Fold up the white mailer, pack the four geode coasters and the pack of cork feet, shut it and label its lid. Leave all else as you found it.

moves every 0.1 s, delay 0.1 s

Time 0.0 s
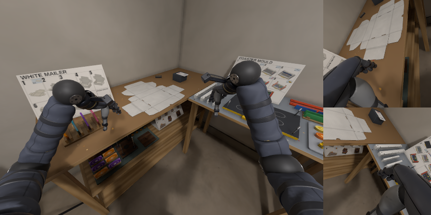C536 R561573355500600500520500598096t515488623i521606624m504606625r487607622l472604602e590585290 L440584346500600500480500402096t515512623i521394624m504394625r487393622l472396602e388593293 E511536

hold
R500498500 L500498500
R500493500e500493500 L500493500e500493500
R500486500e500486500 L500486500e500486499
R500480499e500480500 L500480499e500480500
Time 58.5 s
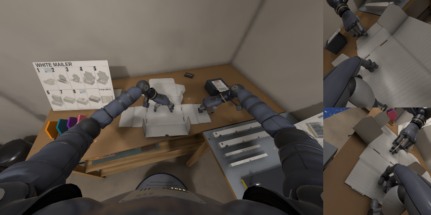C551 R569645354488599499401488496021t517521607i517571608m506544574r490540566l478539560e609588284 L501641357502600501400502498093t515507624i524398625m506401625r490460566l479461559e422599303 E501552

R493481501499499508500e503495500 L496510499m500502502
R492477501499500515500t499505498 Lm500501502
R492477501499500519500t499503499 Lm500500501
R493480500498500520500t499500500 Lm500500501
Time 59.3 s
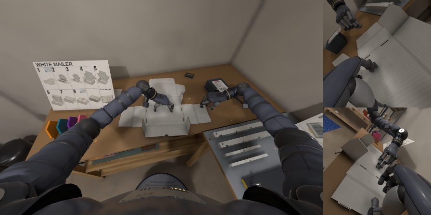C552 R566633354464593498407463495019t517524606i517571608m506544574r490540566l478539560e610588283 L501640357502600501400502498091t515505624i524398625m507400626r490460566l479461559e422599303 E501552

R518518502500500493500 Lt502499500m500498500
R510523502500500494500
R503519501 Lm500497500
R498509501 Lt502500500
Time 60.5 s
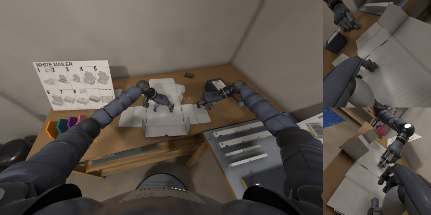C551 R559630354470595499405470495019t517523606i517571608m506544574r490540566l478539560e611587283 L501641358502600501400502498091t515505623i524398625m506400625r490460566l479461559e422599303 E501552

R479490500499500507500 Lm499493500
R482495501501500505500
R486503501511500500500 Lm499493500
R491509501520501496500 Lm499492500
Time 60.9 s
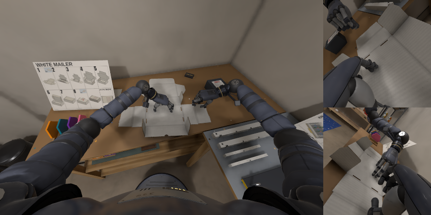C552 R552627354464593501407464495019t517523606i517571608m506544574r490540566l478539560e610589283 L501641357502600501400502498092t515505623i524398625m506399625r490460566l479461559e422599303 E501552

R496508500516501496500
hold
hold
hold
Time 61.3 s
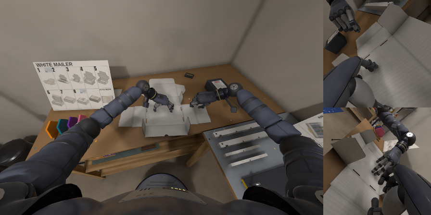C551 R550629354469593518405470489019t517523606i517571608m506544574r490540566l478539560e613590278 L501641358502600501400502498092t515505623i524398625m506398625r490460566l479461559e422599303 E501552

Lt503500500
hold
R501502501
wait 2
R501501501
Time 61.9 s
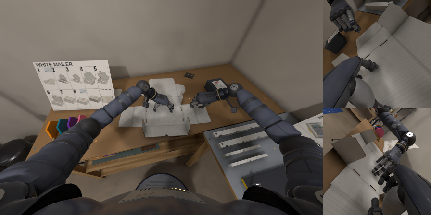C552 R550630354469593518405470489019t517523606i517571608m506544574r490540566l478539560e613590278 L501641358502600501400502498093t516505623i524398625m506397625r490460566l479461559e422599303 E501552

hold
hold
Lm500495501
hold
hold
Lm500496500
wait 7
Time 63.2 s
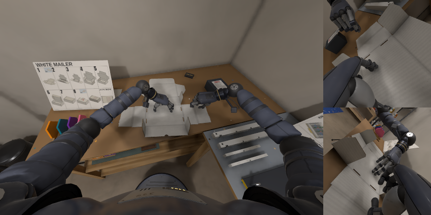C552 R551630354469593518405470490019t517523606i517571608m506544574r490540566l478539560e613590278 L501641358502600501400502498093t516505623i524398625m506397625r490460566l479461559e422599303 E501552

hold
Lm499497500
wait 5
Lm500497501
hold
hold
hold
hold
Lm500498500
hold
hold
Lm500498501
hold
hold
hold
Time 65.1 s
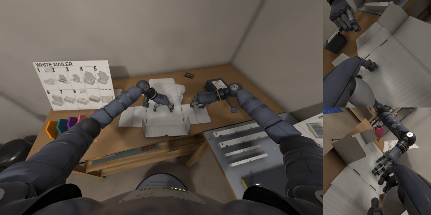C552 R551630354469593518405470490019t517523606i517571608m506544574r490540566l478539560e613590278 L501641358502600501400502498093t516505623i524398625m506397625r490460566l479461559e422599303 E501552

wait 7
Lm499499501
hold
hold
hold
hold
hold
hold
Lm500499501
hold
hold
hold
hold
hold
R522502501492500497500e503490505
R543505501485501493500
R545510502486502492500
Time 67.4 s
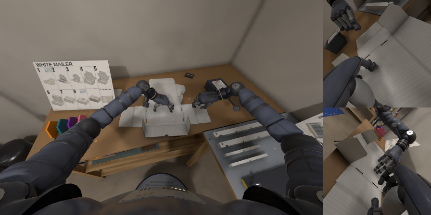C552 R560631354473596508404474493019t517523606i517571608m506544574r490540566l478539560e614587280 L501641358502600501400502498093t516505623i524398625m506397625r490460566l479461559e422599303 E501552

R534517502490501492500
R524521502494501491500
R516524502498500492500
R507524501500500494500
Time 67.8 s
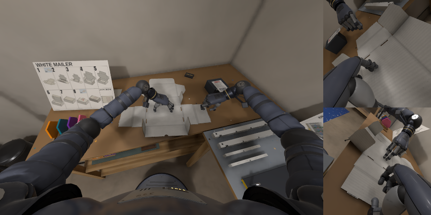C552 R571637354483599499401483497019t517523606i517571608m506544574r490540566l478539560e613586282 L501641358502600501400502498093t516505623i524398625m506397625r490460566l479461559e422599303 E501552

R501521501
R498515501
R498510501
hold
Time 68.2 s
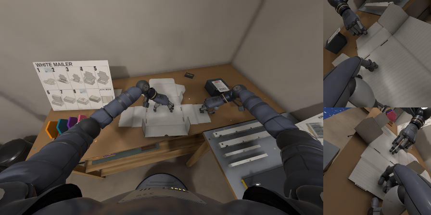C552 R571645354487599499401487497019t517523606i517571608m506544574r490540566l478539560e611588282 L501641358502600501400502498093t516505623i524398625m506397625r490460566l479461559e422599303 E501552

R498503500
R496503500
R494503500
R493503501
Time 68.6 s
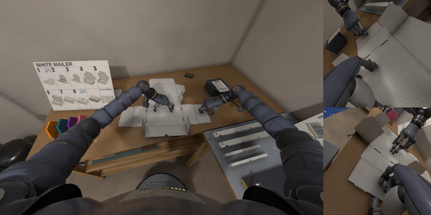C551 R570645354487599500401487497019t517524606i517571608m506544574r490540566l478539560e611588283 L501641358502600501400502498093t516505623i524398625m506397625r490460566l479461559e422599303 E501552

R494503501
R494502500
R494502500t500500501
R494500501
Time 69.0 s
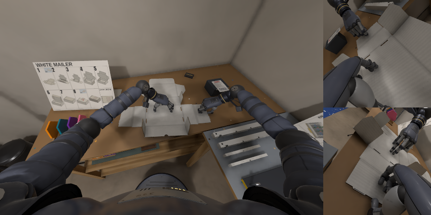C551 R569645354488599500401488497020t517522607i517571608m506544574r490540566l478539560e610589283 L501641358502600501400502498093t516506623i524398625m506398625r490460566l479461559e422599303 E501552

R494498501 L498510499
R495495501t500502499
R495492500t500504498
R495494500
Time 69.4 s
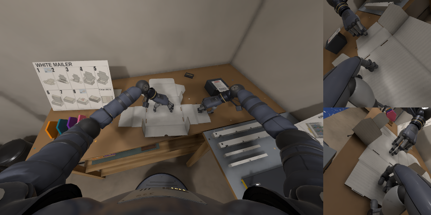C552 R568643353487599500401487497022t517520608i517571608m506544574r490540566l478539560e611588282 L501641358502600501400502498093t516506623i524398625m506398625r490460566l479461559e422599303 E501552

R496497501t500505498
hold
R496500501t500506498
hold
Rt500507498
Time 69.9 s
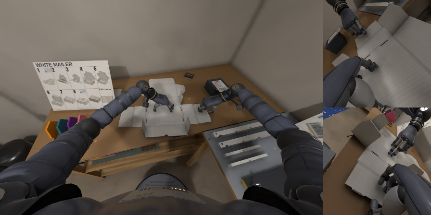C552 R568642353487599500401487497022t517521607i517571608m506544574r490540566l478539560e611588282 L501641358502600501400502498093t516506623i524398625m506398625r490460566l479461559e422599303 E501552

Rt501507497
Rt501508497 L499510499
R496500501
Rt501508498
Lm499498500
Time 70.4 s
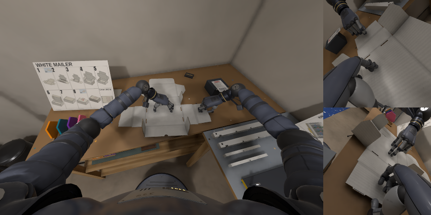C552 R568642353487599500401487497021t517522606i517571608m506544574r490540566l478539560e611588282 L501641358502600501400502498093t516506623i524398625m506398625r490460566l479461559e422599303 E501552

hold
Rt501508498
hold
Rt501508498
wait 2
Lm500498501
Rt501508499
hold
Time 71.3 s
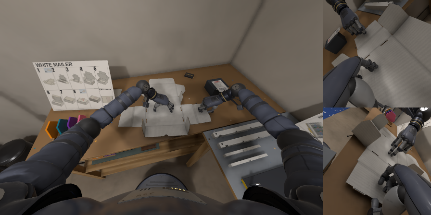C552 R568642353487599500401487497020t517523606i517571608m506544574r490540566l478539560e611588282 L501641358501600501400501498093t516506623i524398625m506398625r490460566l479461559e422599303 E501552

Lm499498502
hold
hold
hold
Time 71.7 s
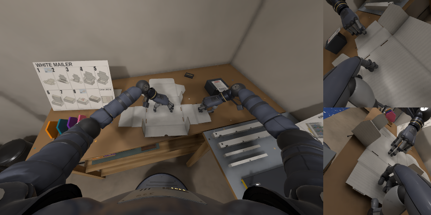C551 R568642353487599500401487497020t517522607i517571608m506544574r490540566l478539560e611588282 L501641358502600501400502498093t517506623i524398625m506398625r490460566l479461559e422599303 E501552

hold
Lm500497501
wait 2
Lm499496500
hold
R495500501
R494495501500500503500t501509499
R493489501500500507500e502498501
R492486501499499510500
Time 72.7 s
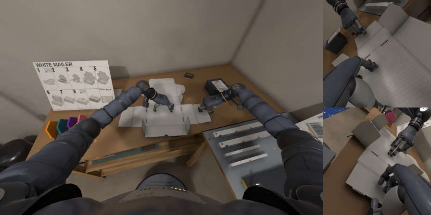C552 R568641353486599500401486497021t517522607i517571608m506544574r490540566l478539560e611588282 L501641358502600501400502498093t517506623i524398625m506398625r490460566l479461559e422599303 E501552

R491486501499499511500t501509498
R489487501499500513500
R489488500499500514500
R488490500499499514500 Lm500496500
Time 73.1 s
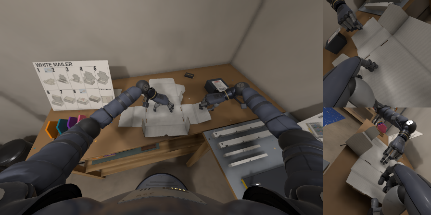C551 R566634354468595499405468497020t517523607i517571608m506544574r490540566l478539560e611588282 L501641358502600501400502498093t516506623i524398625m506398625r490460566l479461559e422599303 E501552

R489493501499500512500t501507499
R495501501499500504500
R504509501500500495500 Lm500496500
R515511502500500491500t500500501
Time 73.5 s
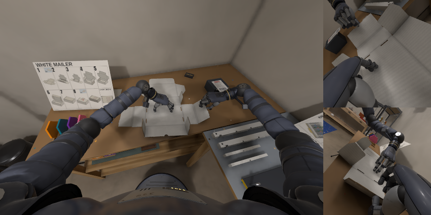C551 R563631353458591498409458497014t517528605i517571608m506544574r490540566l478539560e610589282 L501641358502600501400502498093t517505623i524398625m506397625r490460566l479461559e422599303 E501552

R523512502500500491500t500498501
R520518502500500492500t500497500
R512524502500500494500t500497500
R504519501t499496500
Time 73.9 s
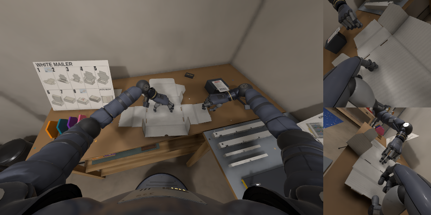C551 R572639354471596499404471497015t518527606i517571608m506544574r490540566l478539560e610589282 L501641358501600501400501498093t517505623i524398625m506397625r490460566l479461559e422599303 E501552

R501508501 Lm499497501
hold
hold
hold
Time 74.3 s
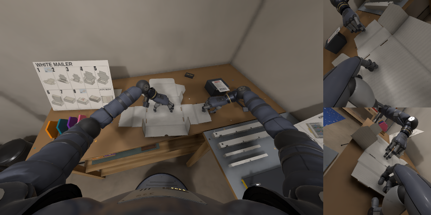C552 R572642353472596499404472497019t517524606i517571608m506544574r490540566l478539560e610589283 L501641358502600501400502498093t517505623i524398625m506397625r490460566l479461559e422599303 E501552

hold
hold
Lm500497501
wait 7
Lm499498500
hold
hold
hold
hold
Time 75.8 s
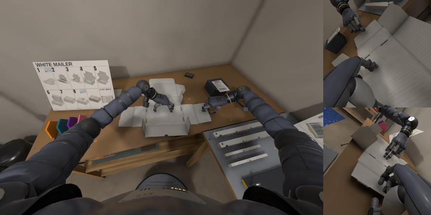C552 R572642353472596499404472497019t517524606i517571608m506544574r490540566l478539560e610589282 L501641358502600501400502498093t517505623i524398625m506397625r490460566l479461559e422599303 E501552

hold
hold
Lm500498501
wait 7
R498505501500500499500
R496509501500500498500
R493507501
R491503501e500499501
R490501500
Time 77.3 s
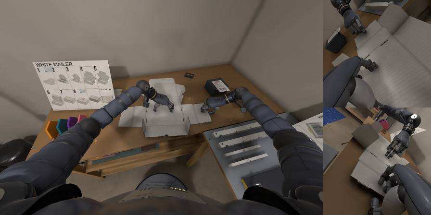C552 R571644354474597499403474497019t517523606i517571608m506544574r490540566l478539560e609590283 L501641358502600501400502498093t517505623i524398625m506397625r490460566l479461559e422599303 E501552

R490498500
R490488501500500501500
R490477502500500502500 Lm499498501
R486473501500500502500
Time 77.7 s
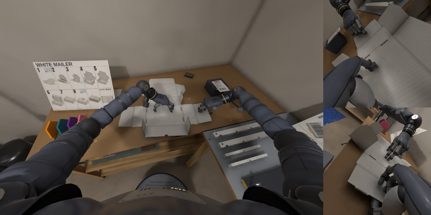C552 R566642353474597499403474497019t517523607i517571608m506544574r490540566l478539560e610589282 L501641358502600501400502498093t517505623i524398625m506397625r490460566l479461559e422599303 E501552

R482474500500500503500
R479478500500500505500
R478484500499500506500
R478490500499500506500
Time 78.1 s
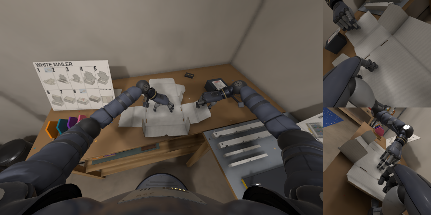C551 R558630353469595499405469497019t517523607i517571608m506544574r490540566l478539560e611588282 L501641358502600501400502498093t517505623i524398625m506398625r490460566l479461559e422599303 E501552

R481495501501500505500t501500499
R485503501511500500500e505502491 Lm500498501
R490510501520500495500
R496508500516500496500t500501500
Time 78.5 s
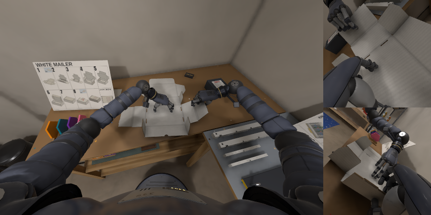C552 R550628353465594505406465495020t517523606i517571608m506544574r490540566l478539560e611589281 L501641357502600501400502498093t517505623i524398625m506398625r490460566l479461559e422599303 E501552

hold
hold
hold
Rt499501500
